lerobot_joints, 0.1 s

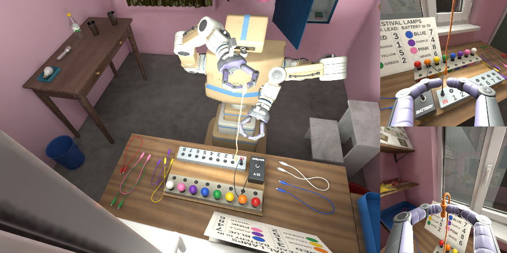R joints 150 1 -88 52 -51 -2 -140, 558 35 563, 86 50 -10, 50 -87 -2, 5, tips 0 -11 130, 0 10 131. L joints 139 20 -102 123 -64 -27 -93, 501 66 220, 83 -32 -46, -34 -94 3, 6, tips 0 13 130, 0 -10 130. Torso joints 306. Base. Camera 1065 36 1048, -56 -22 -80, -23 97 -10
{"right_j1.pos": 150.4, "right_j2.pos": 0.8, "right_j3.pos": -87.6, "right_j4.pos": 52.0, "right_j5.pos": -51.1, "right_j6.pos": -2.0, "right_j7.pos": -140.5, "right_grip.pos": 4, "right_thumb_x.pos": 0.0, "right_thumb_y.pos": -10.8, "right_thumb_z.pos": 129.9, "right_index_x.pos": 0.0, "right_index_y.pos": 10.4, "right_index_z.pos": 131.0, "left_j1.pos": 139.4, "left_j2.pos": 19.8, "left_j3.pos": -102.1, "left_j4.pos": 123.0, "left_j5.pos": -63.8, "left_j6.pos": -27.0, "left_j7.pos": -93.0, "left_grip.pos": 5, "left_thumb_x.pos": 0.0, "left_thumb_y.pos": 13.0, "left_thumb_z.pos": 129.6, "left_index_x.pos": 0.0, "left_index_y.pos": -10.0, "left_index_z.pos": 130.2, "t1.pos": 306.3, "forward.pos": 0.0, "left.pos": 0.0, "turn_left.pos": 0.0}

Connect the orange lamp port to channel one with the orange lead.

{"right_j1.pos": 150.5, "right_j2.pos": 0.8, "right_j3.pos": -87.5, "right_j4.pos": 52.0, "right_j5.pos": -51.2, "right_j6.pos": -2.0, "right_j7.pos": -140.5, "right_grip.pos": 0, "right_thumb_x.pos": 0.0, "right_thumb_y.pos": -1.7, "right_thumb_z.pos": 124.8, "right_index_x.pos": 0.0, "right_index_y.pos": -4.6, "right_index_z.pos": 121.9, "left_j1.pos": 126.1, "left_j2.pos": 24.2, "left_j3.pos": -106.8, "left_j4.pos": 125.4, "left_j5.pos": -47.7, "left_j6.pos": -51.7, "left_j7.pos": -111.1, "left_grip.pos": 24, "left_thumb_x.pos": 0.0, "left_thumb_y.pos": 24.1, "left_thumb_z.pos": 131.4, "left_index_x.pos": 0.0, "left_index_y.pos": -23.2, "left_index_z.pos": 131.2, "t1.pos": 306.1, "forward.pos": -0.1, "left.pos": 0.1, "turn_left.pos": 0.0}
